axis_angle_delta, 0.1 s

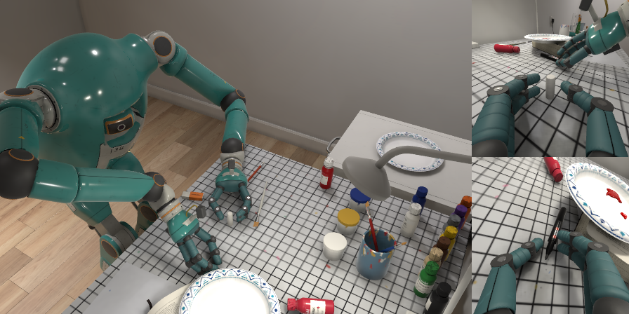R 612 -223 22, 78 -9 -62, 15 -93 33, 22, tips 0 -20 146, 12 19 147, -12 19 147. L 566 -73 27, 50 -85 -17, -87 -50 -2, 32, tips 0 25 146, 12 -24 147, -12 -24 147. Camera 989 -708 844, -42 66 -63, 85 53 -1

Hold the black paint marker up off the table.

right position: 0.1 -0.1 -0.2; rotation: -0.43 0.48 -0.77 0.1; gripper: 2.4; thumb: 0.0 -0.2 0.1; index: 0.0 0.0 0.0; middle: 0.0 0.0 0.0
left position: 0.1 -0.1 0.0; gripper: 3.2; thumb: 0.0 0.0 0.0; index: 0.0 0.0 0.0; middle: 0.0 0.0 0.0
